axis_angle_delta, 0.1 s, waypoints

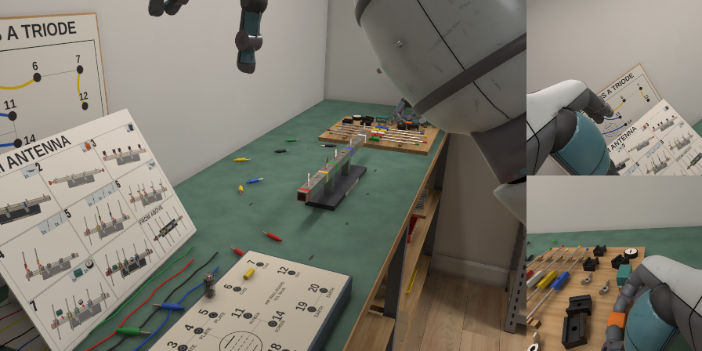R 592 -761 14, 2 62 -79, 100 -2 1, 10, tips 25 36 133, 26 76 136, 8 55 93. L 625 548 452, 42 -7 -91, -89 16 -42, 119, tips 21 14 152, 30 -130 154, 6 -130 154. Base. Camera 286 1056 498, 42 -83 -37, -89 -45 0

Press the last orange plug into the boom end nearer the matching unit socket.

right position: 0.0 0.0 -0.1; rotation: 0.04 -0.81 0.59 0.1; gripper: 0.0; thumb: 0.0 0.8 -0.4; index: 0.2 -0.8 -0.5; middle: 0.0 -0.1 -0.4
left position: 0.1 -0.1 0.0; rotation: -0.84 0.55 0.00 0.1; thumb: 0.0 0.0 0.0
base: 0.0 0.0 0.0
